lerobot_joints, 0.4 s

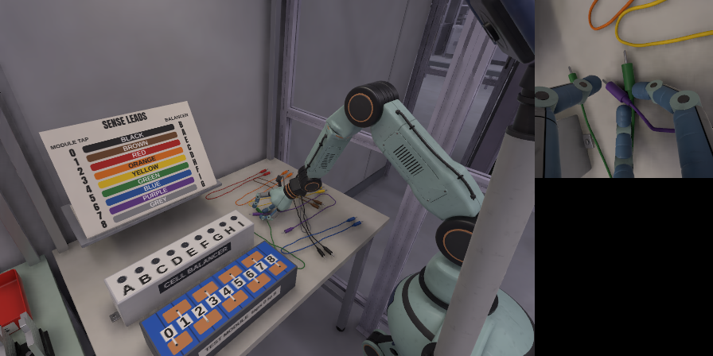R joints 3 43 108 -59 -26 -150, 593 67 21, 56 35 -75, -64 -39 -66, 33, tips 0 -35 146, 17 9 146, -16 9 146. Torso joints 279. Base. Camera -48 664 742, 60 -59 -54, -68 -73 3
{"j1.pos": 2.6, "j2.pos": 42.6, "j3.pos": 107.7, "j4.pos": -59.2, "j5.pos": -26.4, "j6.pos": -150.2, "grip.pos": 23, "thumb_x.pos": 0.0, "thumb_y.pos": -35.5, "thumb_z.pos": 146.4, "index_x.pos": 16.7, "index_y.pos": 9.3, "index_z.pos": 146.2, "middle_x.pos": -16.3, "middle_y.pos": 9.3, "middle_z.pos": 146.5, "t1.pos": 278.9, "forward.pos": 0.0, "left.pos": 0.0, "turn_left.pos": 0.0}

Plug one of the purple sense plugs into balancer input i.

{"j1.pos": 3.9, "j2.pos": 36.8, "j3.pos": 111.9, "j4.pos": -63.8, "j5.pos": -26.2, "j6.pos": -146.3, "grip.pos": 23, "thumb_x.pos": 0.0, "thumb_y.pos": -35.0, "thumb_z.pos": 146.1, "index_x.pos": 17.3, "index_y.pos": 9.1, "index_z.pos": 146.4, "middle_x.pos": -15.9, "middle_y.pos": 9.5, "middle_z.pos": 146.3, "t1.pos": 278.9, "forward.pos": 0.0, "left.pos": 0.0, "turn_left.pos": 0.0}
